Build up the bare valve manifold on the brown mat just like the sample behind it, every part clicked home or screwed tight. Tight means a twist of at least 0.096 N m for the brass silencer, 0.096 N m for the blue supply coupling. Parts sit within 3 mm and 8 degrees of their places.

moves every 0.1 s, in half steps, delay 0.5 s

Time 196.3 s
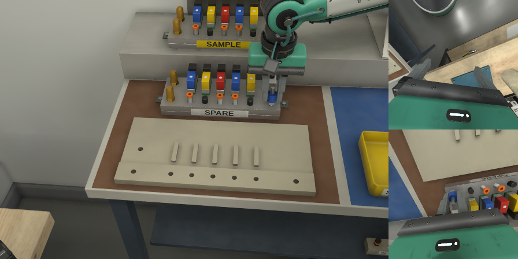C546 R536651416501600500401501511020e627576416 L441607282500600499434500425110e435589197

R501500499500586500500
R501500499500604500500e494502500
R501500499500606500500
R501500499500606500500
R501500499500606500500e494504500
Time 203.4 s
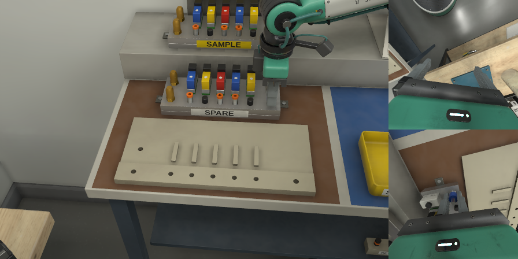C546 R536652416502600500485500401019e627576416 L441607282500600499434500425110e435590197

R501496499500614500500e496498502
R501496499501614499500
R501496499501614499500
R501496499500612500500
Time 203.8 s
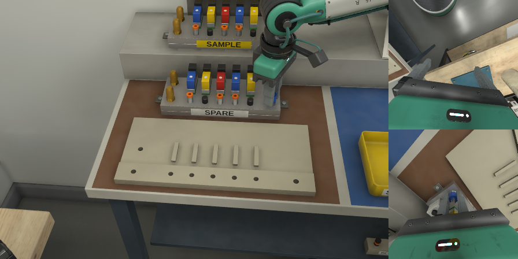C546 R536652416501600499436500423019e627577416 L441607282500600499434500425110e435589197

R501496499500614500500
R501496499501612499500e494502500
R501496499501612499500
R501496499500612500500
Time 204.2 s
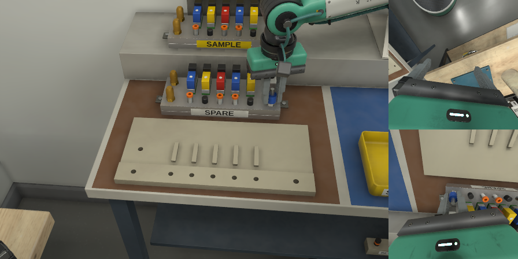C546 R536652416501600500400501496019e627576416 L441607282500600499434500425110e435590197

R501496499500612500500e494502500
R501496499500614497500
R501496499499612499500
R501496499500612500500e494502500
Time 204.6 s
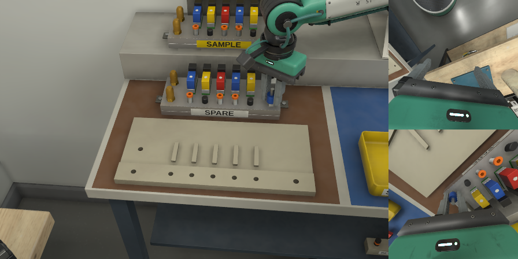C546 R536652416501600500430501571019e627578416 L441606282500600499434500425110e435590197

R501496499500612500500
R501496499500612500500
R501496499500612500500e496498502
R501496499499614499500
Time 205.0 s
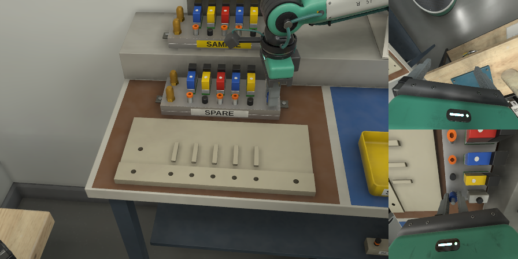C546 R536653416501600500506500600019e627578416 L441607282500600499434500425110e435589197

R501496499499612499500
R501496499500614500500
R501496499500614500500
R501496499500612500500
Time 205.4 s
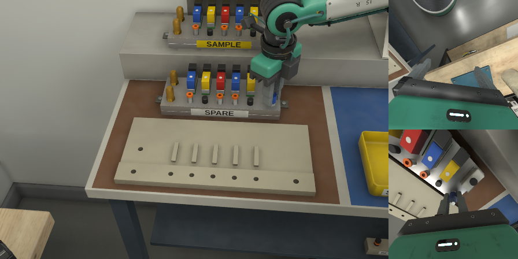C546 R536653416501600500578500563019e628579416 L441607282500600499434500425110e435589197

R501496499501610499500e494500500
R501496499500612500500
R501496499500604500515
R501496499499566499510
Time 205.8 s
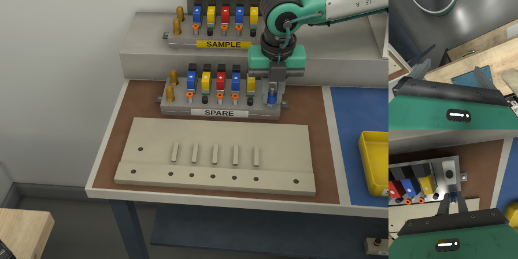C546 R536653416501600500599499485019e628579416 L441606282500600499434500425110e435590197

R501498499499524499500
hold
R503500497500492500500
R503498497500454500500e496492502
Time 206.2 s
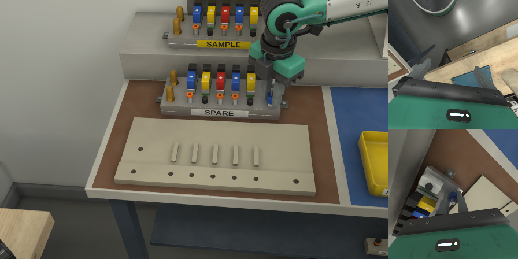C546 R536653416501600500555500416019e628580416 L441606282500600499434500425110e435589197

R501498499501412501500
R501498499501392501500
R501498499500388500500
R501498499500386500500e496492502
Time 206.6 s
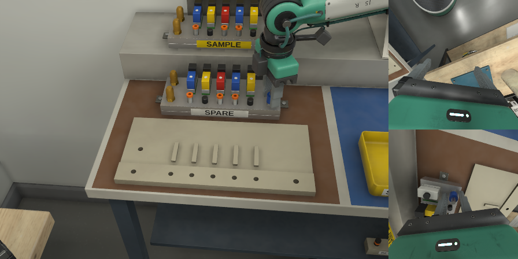C546 R536652416501600499528499404029e628581416 L441607282500600499434500425110e435589197

R501498499500386500500
R501498499500388500500
R501498499500388500500
R501498499499388501500
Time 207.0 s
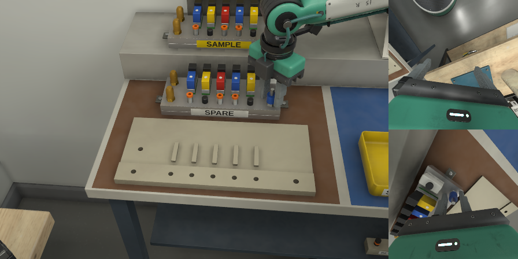C546 R536652416501600500573499432029e628580416 L441607282500600499434500425110e435589197

R501498499499390501500e494496500
R503498500501388501500
R501498499501388501500
R501500499500386500500
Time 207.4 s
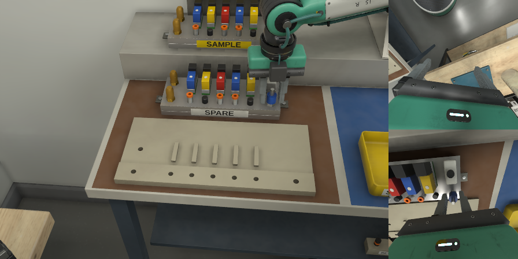C546 R536652416501600500600499509029e627579416 L441607282500600499434500425110e435590197

R501498499500388500500e493492502
R501498499500390500500
R501496499499388501500
R501496499499388501500
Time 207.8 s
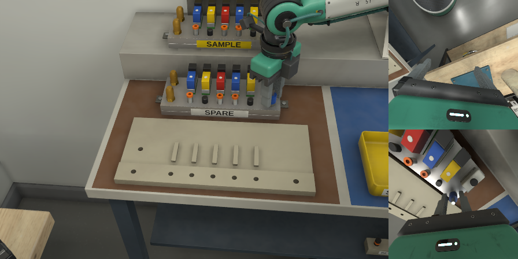C546 R536652416501600500561500579029e627578416 L441606282500600499434500425110e435589197

R503498500500386500500
R501498499500386500500e492496501
R501498499500388500500
R501500499500388500500
